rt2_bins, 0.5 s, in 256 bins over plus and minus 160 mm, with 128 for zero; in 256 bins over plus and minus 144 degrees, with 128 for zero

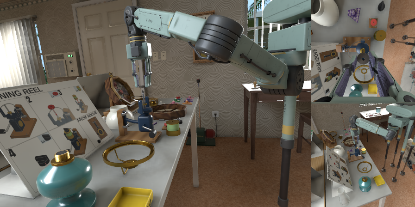R 729 -63 236, 0 0 -100, -97 24 0, 32. Camera 654 715 306, 4 -98 -20, -100 -2 -8

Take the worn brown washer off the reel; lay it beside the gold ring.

0 91 188 126 128 128 138 211
